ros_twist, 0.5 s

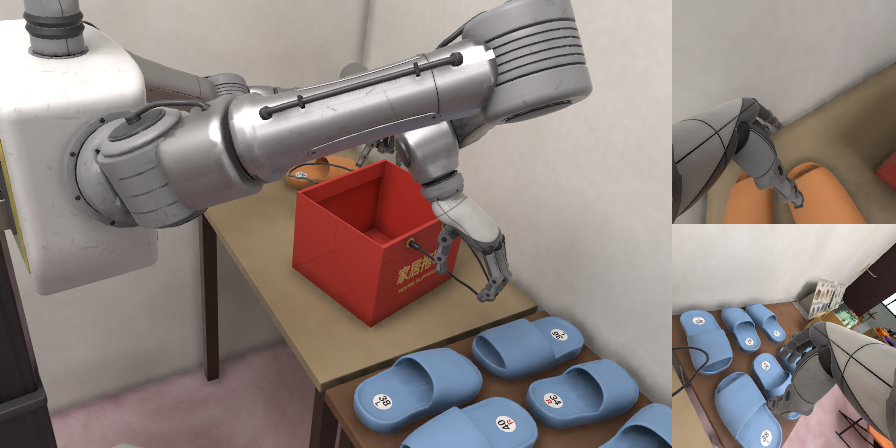R 551 -311 1039, 0 0 -100, 36 -93 0, 64, tips 12 11 134, 25 91 135, 7 91 135, -12 91 132. L 847 263 902, -16 -8 -98, -99 8 15, 73, tips 9 10 133, 17 -112 134, 7 -47 80, -11 -43 71. Base. Camera -97 -794 1619, 51 66 -55, 82 -56 9

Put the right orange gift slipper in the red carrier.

right_twist: {linear: {x: -0.001, y: 0.001, z: 0.001}, angular: {x: 0.00, y: 0.00, z: 0.00}}
right_gripper: {position: 0.064}
right_thumb: {thumb_x: 0.000, thumb_y: 0.000, thumb_z: 0.000}
right_index: {index_x: 0.000, index_y: 0.000, index_z: 0.000}
right_middle: {middle_x: 0.000, middle_y: 0.000, middle_z: 0.000}
right_ring: {ring_x: 0.000, ring_y: 0.000, ring_z: 0.000}
left_twist: {linear: {x: -0.129, y: 0.025, z: -0.083}, angular: {x: -0.02, y: -0.01, z: 0.05}}
left_gripper: {position: 0.071}
left_thumb: {thumb_x: 0.001, thumb_y: -0.003, thumb_z: 0.001}
left_index: {index_x: 0.000, index_y: 0.007, index_z: 0.003}
left_middle: {middle_x: 0.000, middle_y: 0.000, middle_z: 0.000}
left_ring: {ring_x: 0.000, ring_y: 0.000, ring_z: 0.000}
cmd_vel: {linear: {x: 0.000, y: 0.000}, angular: {z: 0.000}}
